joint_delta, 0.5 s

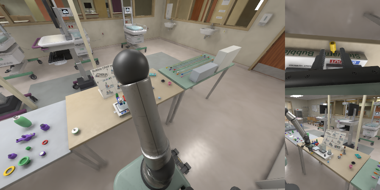R joints -7 24 -25 133 56 19 101, 445 -84 52, 25 4 -97, -19 98 -1, 37. Torso joints 490. Base. Camera 2 107 706, 61 -38 -69, -52 -85 0

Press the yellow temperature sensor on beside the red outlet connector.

R557534566495573470416500 B500500500
